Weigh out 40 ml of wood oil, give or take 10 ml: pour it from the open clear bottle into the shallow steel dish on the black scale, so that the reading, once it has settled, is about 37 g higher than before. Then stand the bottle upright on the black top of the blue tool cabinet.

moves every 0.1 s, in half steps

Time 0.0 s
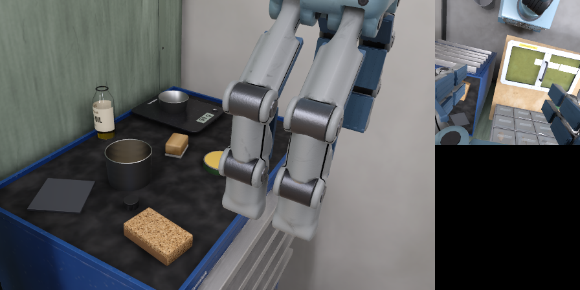C531 R515535303500600500452500412120

R503498499500500500480
R499502509501500503500
R494508525500500504500
R487516546500498507500
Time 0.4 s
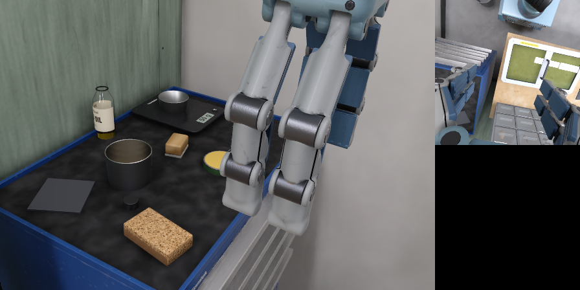C531 R513537306497600500452498412100

R478524569501496513500
R473528584502496515500
R473532596503498518500
R471532602504498519500
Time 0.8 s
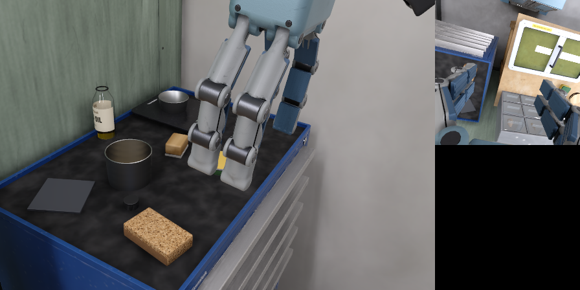C531 R507544326485599500455493411100

R471532602505498518500
R471530602505498518500
R473530603505498518500
R474530604508500517500
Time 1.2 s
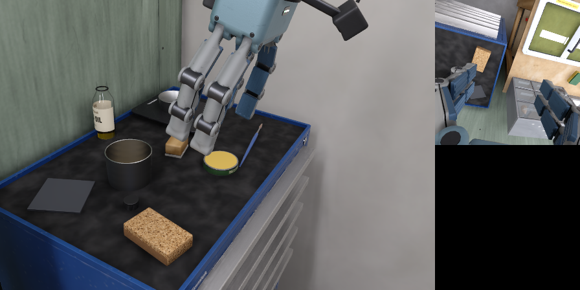C531 R500551348472596503457490410100

R473530603508500517500
R473528603508500517500
R472528605508500517500
R473530603510500518500
